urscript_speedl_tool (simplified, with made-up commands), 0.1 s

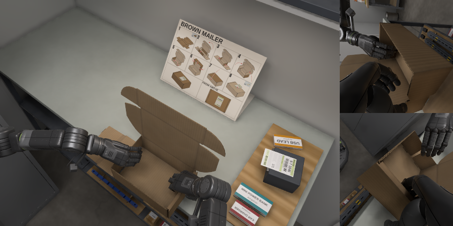R 60 947 374, 13 98 15, -86 4 50, 60, tips 15 13 124, 21 88 126, 3 87 126, -13 86 122, -28 87 110. L -134 898 504, 43 70 57, -78 -2 62, 35, tips 15 -20 124, 22 -72 125, 4 -68 125, -12 -68 122, -28 -71 110. Base. Camera 1832, 1 79 61, 100 -1 0

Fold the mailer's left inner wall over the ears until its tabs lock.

right: speedl(in_tool([0.022, 0.011, -0.006, 0.10, 0.38, -0.08]), a=5)
right: rq_move(23)
right: set_thumb([-0.002, -0.031, 0.002])
right: set_index([0.000, 0.020, 0.002])
right: set_middle([0.000, 0.030, 0.002])
right: set_ring([0.000, 0.033, 0.001])
right: set_little([-0.001, 0.038, -0.016])
left: speedl(in_tool([-0.006, 0.053, -0.093, 0.13, 0.34, -0.18]), a=5)
left: rq_move(135)
left: set_thumb([0.002, -0.013, 0.000])
left: set_index([0.000, 0.000, 0.000])
left: set_middle([0.000, 0.000, 0.000])
left: set_ring([-0.005, -0.027, 0.003])
left: set_little([0.001, -0.010, 0.001])
set_base([0.000, 0.000, 0.00])
